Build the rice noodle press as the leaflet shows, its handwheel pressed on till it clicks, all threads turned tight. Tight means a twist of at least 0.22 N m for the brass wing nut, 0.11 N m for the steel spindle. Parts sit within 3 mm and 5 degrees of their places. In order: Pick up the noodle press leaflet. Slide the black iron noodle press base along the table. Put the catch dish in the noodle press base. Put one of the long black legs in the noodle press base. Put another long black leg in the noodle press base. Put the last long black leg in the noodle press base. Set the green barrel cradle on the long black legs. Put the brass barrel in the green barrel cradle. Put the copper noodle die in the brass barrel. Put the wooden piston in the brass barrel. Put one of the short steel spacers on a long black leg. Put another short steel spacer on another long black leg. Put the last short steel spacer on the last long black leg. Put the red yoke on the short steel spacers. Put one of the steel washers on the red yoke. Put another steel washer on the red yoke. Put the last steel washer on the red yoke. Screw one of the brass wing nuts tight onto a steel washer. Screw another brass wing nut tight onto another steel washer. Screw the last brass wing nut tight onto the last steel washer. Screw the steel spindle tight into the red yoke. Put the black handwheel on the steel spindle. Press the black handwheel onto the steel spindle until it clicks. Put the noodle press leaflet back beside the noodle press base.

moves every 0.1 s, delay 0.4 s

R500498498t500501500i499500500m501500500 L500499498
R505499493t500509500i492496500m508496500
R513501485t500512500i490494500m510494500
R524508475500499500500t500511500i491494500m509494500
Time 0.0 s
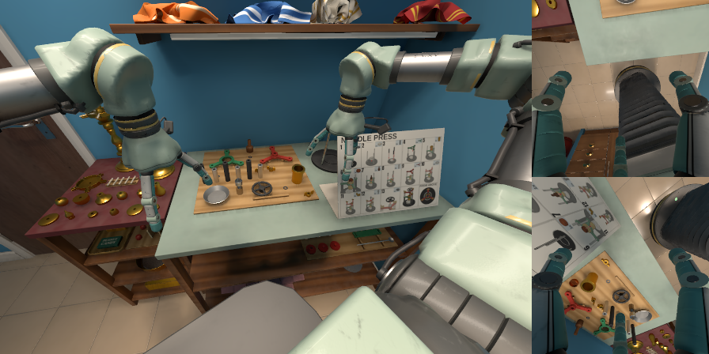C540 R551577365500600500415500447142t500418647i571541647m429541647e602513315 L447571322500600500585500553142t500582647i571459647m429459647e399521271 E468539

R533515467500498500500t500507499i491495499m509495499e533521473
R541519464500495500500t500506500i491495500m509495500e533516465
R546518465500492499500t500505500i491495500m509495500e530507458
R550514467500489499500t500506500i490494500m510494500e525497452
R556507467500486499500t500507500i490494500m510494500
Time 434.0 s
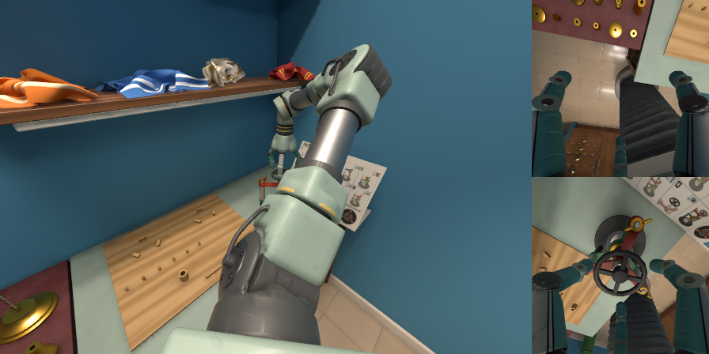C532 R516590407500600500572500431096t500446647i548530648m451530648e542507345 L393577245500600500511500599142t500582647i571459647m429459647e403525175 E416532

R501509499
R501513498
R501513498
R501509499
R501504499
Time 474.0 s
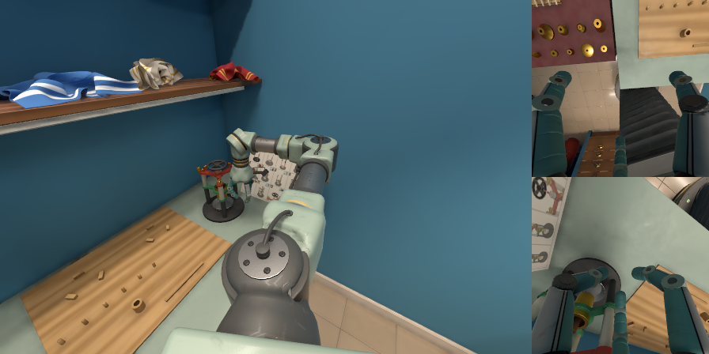C532 R476619402500600500448500415039t500472647i524514646m476514647e537554365 L393577245500600500511500599142t500582647i571459647m429459647e403525175 E416532

B482461500
B478452500
B476449500
B477450500
B480457500
B485467500
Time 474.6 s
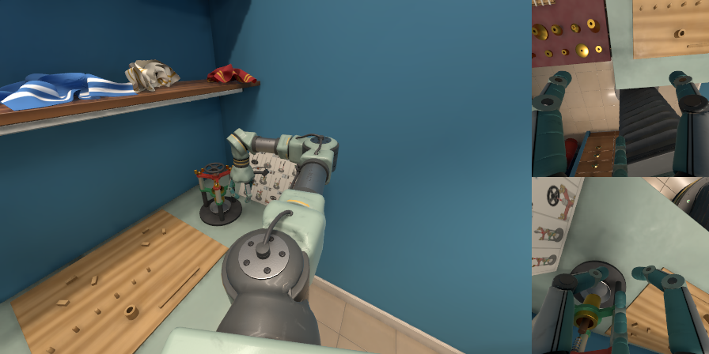C532 R477618403500600501448501415039t500472647i524514646m476514647e540555370 L394577246501600500511499599142t500582647i571459647m429459647e406525181 E416532

B491480500
hold
hold
hold
hold
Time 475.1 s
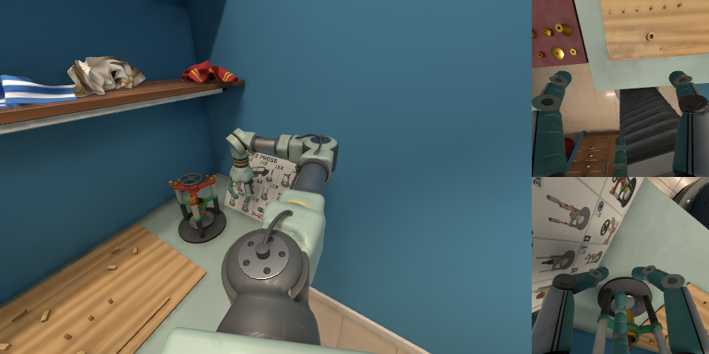C533 R476619400500600500448500415039t500472647i524514646m476514647e536554362 L392577244500600499511501599142t500582647i571459647m429459647e402525172 E416532

hold
hold
hold
hold
hold
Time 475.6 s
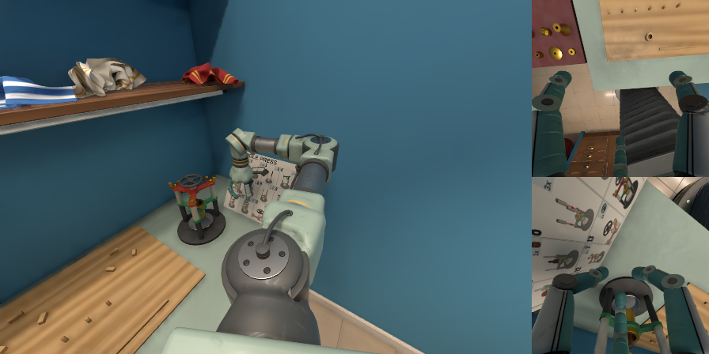C532 R476618402500600501448501414039t500472647i524514646m476514647e537554366 L393577245500600500511500599142t500582647i571459647m429459647e404525176 E416532

hold
hold
hold
R504487502
R508472506
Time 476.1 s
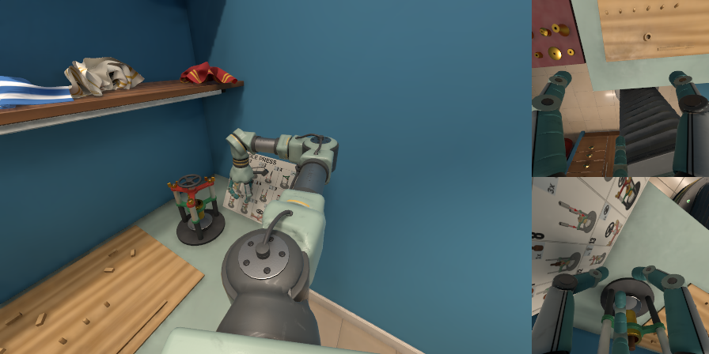C532 R476619401500600500448500415039t500472647i524514646m476514647e537554364 L393577245500600500511500599142t500582647i571459647m429459647e403525175 E416532

R514453512
R520442518
R527436525
R533435531e494472499
R539438538e489471500
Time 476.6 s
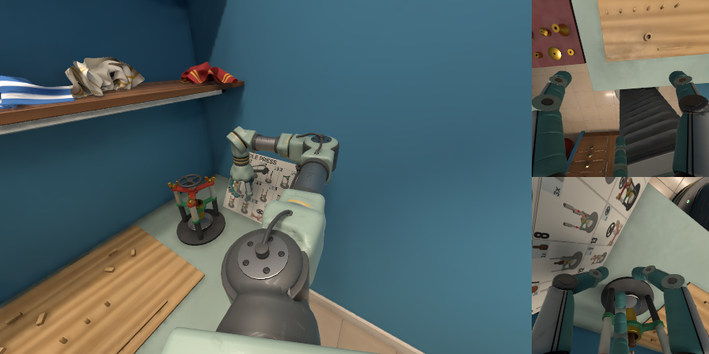C532 R477616402500600500448500414039t500472647i524514646m476514647e537553364 L393577245500600500511500599142t500582647i571459647m429459647e403525175 E416532

R543444541 L501499499
R545455543
R544467541
R539484536
R532499530
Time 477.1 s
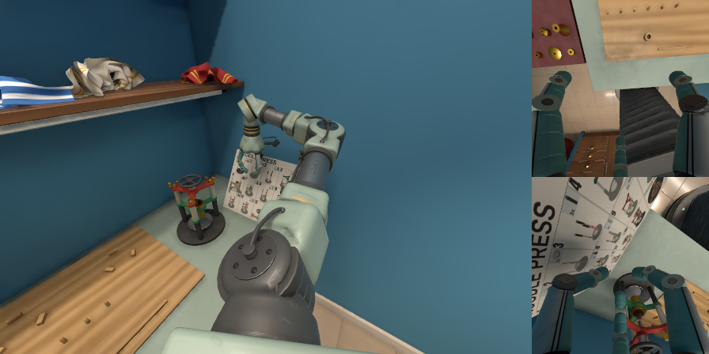C532 R488590414500600500448500415039t500472647i524514646m476514647e537542363 L393577245500600500511500599142t500582647i571459647m429459647e403525175 E416532

R522512520
R513516511
R506513503
hold
hold
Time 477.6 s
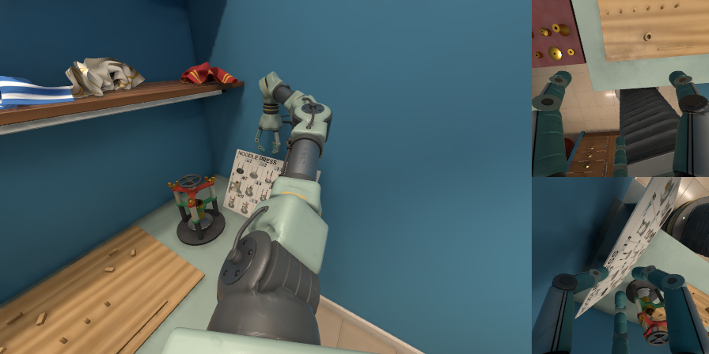C532 R505578431499600500448499415039t500472647i524514646m476514647e527534365 L393577245500600500511500599142t500582647i571459647m429459647e403525175 E416532

hold
hold
R499507497
R498515496
R498521495
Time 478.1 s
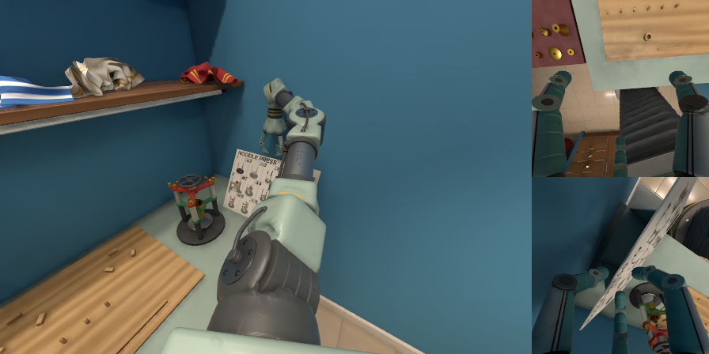C532 R508583434500600500448500414039t500472647i524514646m476514647e525536366 L393577245500600500511500599142t500582647i571459647m429459647e403525175 E416532

R499522495
R500521496
R500519496
R500513497
hold
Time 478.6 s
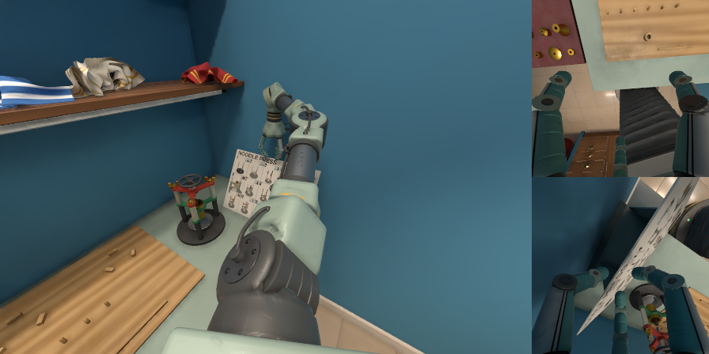C532 R507587433500600500448500415039t500472647i524514646m476514647e528539366 L393577245500600500511500599142t500582647i571459647m429459647e403525175 E416532

hold
Rt500505500i497498500m504498500
Rt500506500i496498500m505497500
Rt500506500i496498500
Rt500506500i496498500m505497500
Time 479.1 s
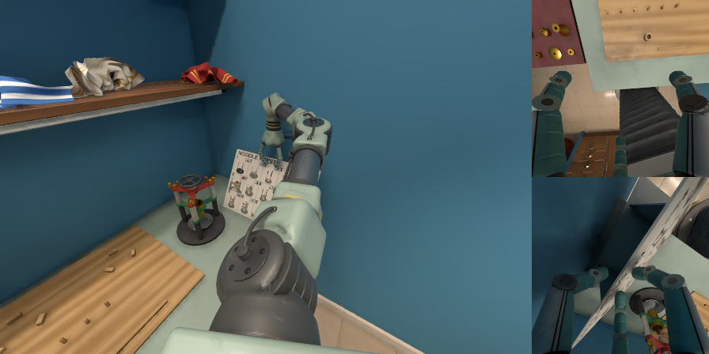C532 R507595432500600500448500414039t500472647i524514646m476514647e531543366 L393577245500600500511500599142t500582647i571459647m429459647e403525175 E416532

Rt500506500i496498500m505497500
Rt500506500i496498500m505497500
Rt500506499i496497500m505497499
Rt500506499i496497500m506496499
Rt500505500i496497500
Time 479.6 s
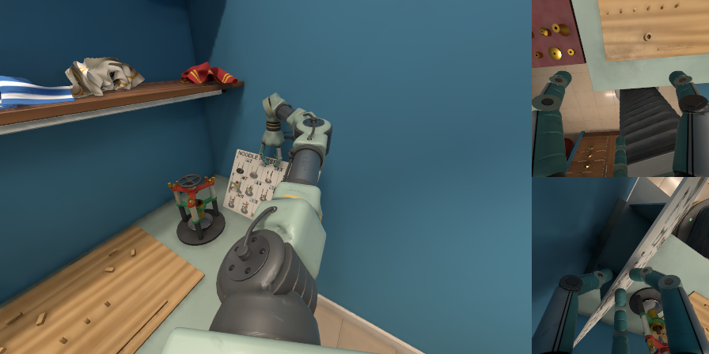C532 R507595432500600500448500415028t500479647i519512646m481511647e531543366 L393577245500600500511500599142t500582647i571459647m429459647e403525175 E416532

Rt500499500i496497500m505496500
Ri495497500
Rt500502499i497497499m502497499
Rt500508497i494496496m506495495
Rt500513495i489492492m512492492
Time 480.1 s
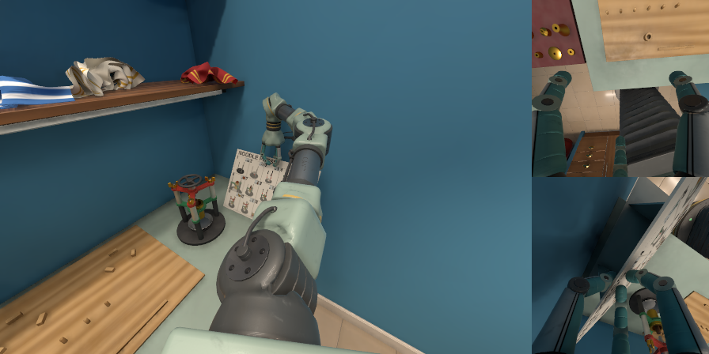C532 R507595432500600500448500415014t500487647i514509647m487509647e531543366 L393577245500600500511500599142t500582647i571459647m429459647e403525175 E416532

R501498498t500515493i485490490m515489490
R498496494i488491492m512490492e502503499
R496493489i490491493e506500498
R491489482e511499496
R488486476
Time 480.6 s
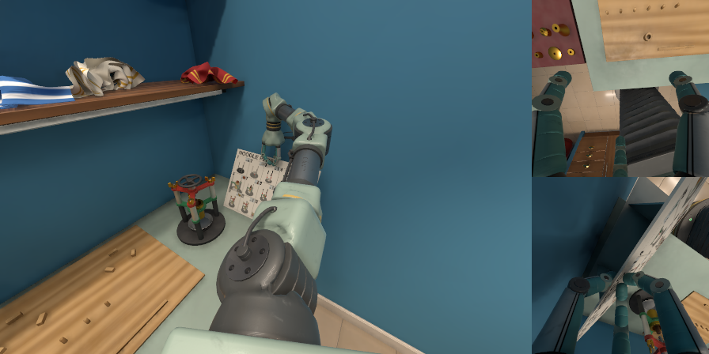C532 R507595432500600500448500415008t500487647i509508646m491507646e530543366 L393577245500600500511500599142t500582647i571459647m429459647e403525175 E416532

R485485471
R484485469
R483486468
R483488468
R484490470
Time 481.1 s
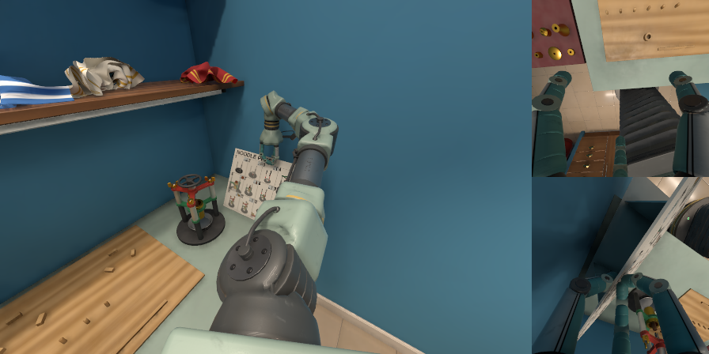C532 R504592428500600500448500415003t500489647i506506644m495506644e534542364 L393577245500600500511500599142t500582647i571459647m429459647e403525175 E416532

R486491474
R491490482
R496489490e498499501
R499488495
R500487497
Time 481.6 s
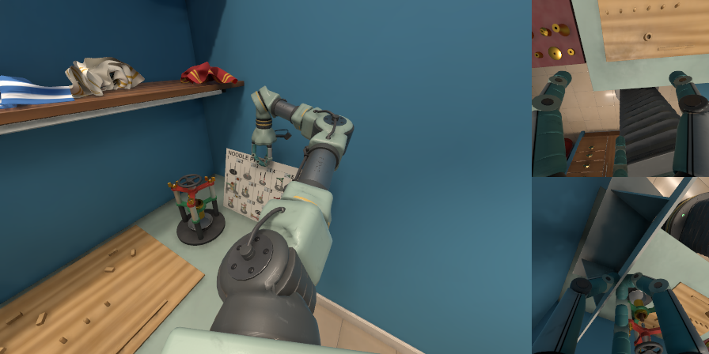C532 R497587415500600500448500415001t500490646i506506644m495506644e541539361 L393577245500600500511500599142t500582647i571459647m429459647e403525175 E416532

R500487497
R500486497
R500487496
R500488497
R500491497
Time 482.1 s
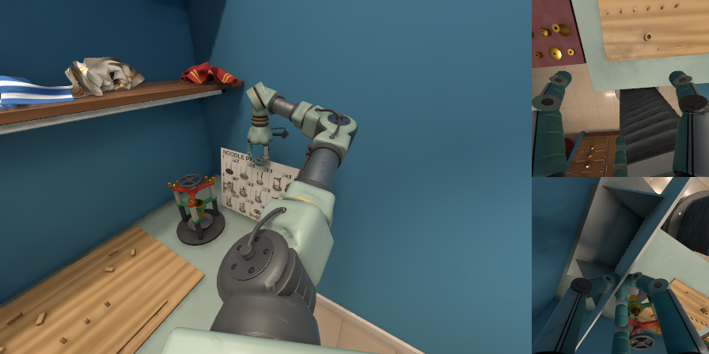C532 R494584411500600500448500415001t500491646i507505644m495505644e542539360 L393577245500600500511500599142t500582647i571459647m429459647e403525175 E416532

hold
hold
hold
R504497495
R506498491500499500500
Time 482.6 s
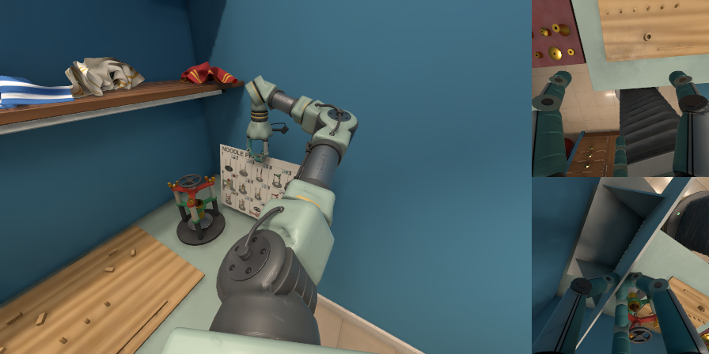C532 R494580410500600500448500415001t500491646i507505644m495505644e541536360 L393577245500600500511500599142t500582647i571459647m429459647e403525175 E416532

R510497486
R513498481500498500500
R517497474500496500500
R521498467500494500500
R524497461500490500500e532503479
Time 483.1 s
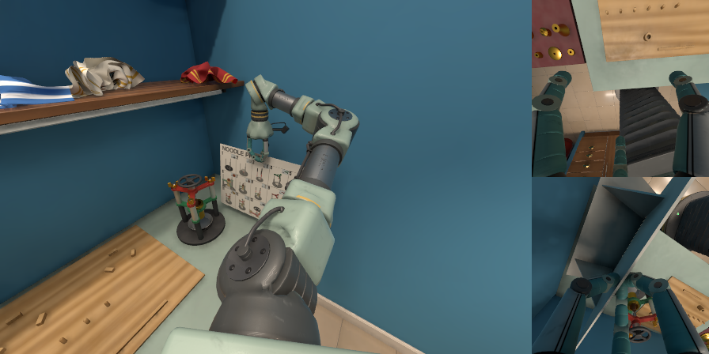C532 R494579409500600500448500414001t500491646i507505644m495505644e542536359 L393577245500600500511500599142t500582647i571459647m429459647e403525175 E416532

R525498458500486500500
R522497460500481500500
R518498465500478500500
R513497472500477500500
R510498477499476500500
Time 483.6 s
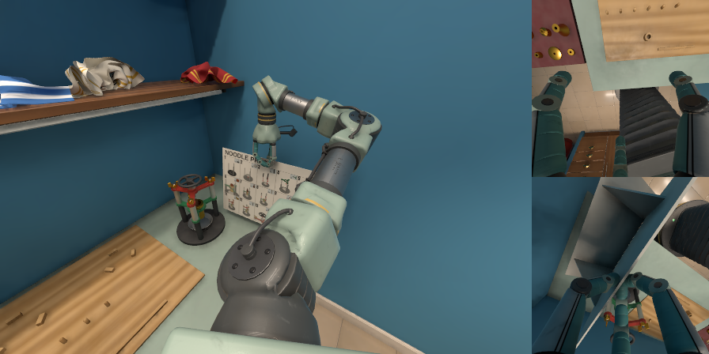C532 R501579399500600500454500411001t500491646i506505644m495505644e553536352 L393577245500600500511500599142t500582647i571459647m429459647e403525175 E416532

R507498482499476500500
R505498485500476500500e506498493
R504498488500476500500
R502497490500476500500
R501497492500476500500
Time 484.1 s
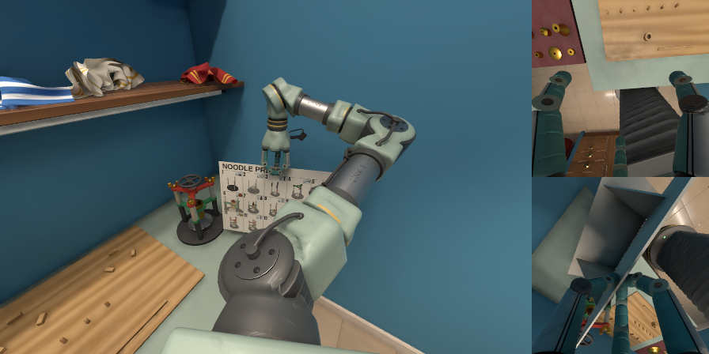C532 R508579385500600500483500401001t500491646i506505644m495505644e563536343 L393577245500600500511500599142t500582647i571459647m429459647e403525175 E416532

R500497493500476500500
R499498494500476500500
R498498495500476500500
R497498497500476500500
R496498498501476500500e496498503
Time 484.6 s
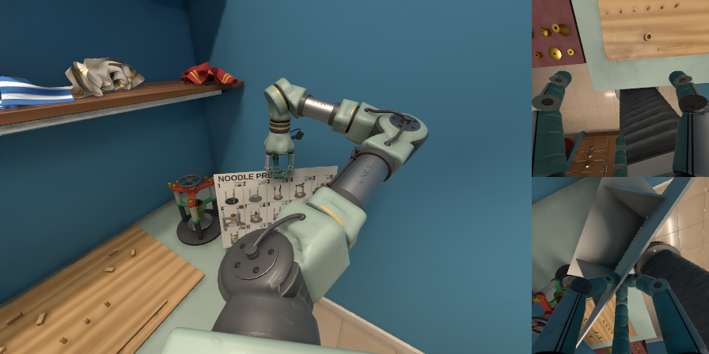C532 R509579380500600500518500402001t500491646i506505644m495505644e566534340 L393577245500600500511500599142t500582647i571459647m429459647e403525175 E416532

R495497499501476501500
R494498500500476501500
R494497501500476500500
R493498502500476500500
R491497503501476500500
